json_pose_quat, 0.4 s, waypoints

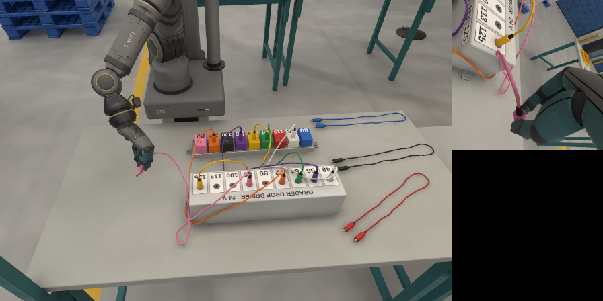R 509 -46 174, 21 -16 -96, 66 75 2, 2, tips 11 30 104, 13 50 106, 6 37 53. Base. Camera 1026 144 748, -69 4 -72, 6 100 -1
{"arm": {"position": [0.509, -0.046, 0.174], "rotation": [0.128, 0.348, 0.928, -0.040], "gripper": 0.002, "thumb": [0.011, 0.030, 0.104], "index": [0.013, 0.050, 0.106], "middle": [0.006, 0.037, 0.053]}, "base": [0.000, 0.000, 0.000]}

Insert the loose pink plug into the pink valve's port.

{"arm": {"position": [0.385, 0.039, 0.168], "rotation": [-0.034, 0.152, 0.988, 0.009], "gripper": 0.000, "thumb": [0.014, 0.048, 0.098], "index": [0.016, 0.032, 0.098], "middle": [0.006, 0.038, 0.053]}}
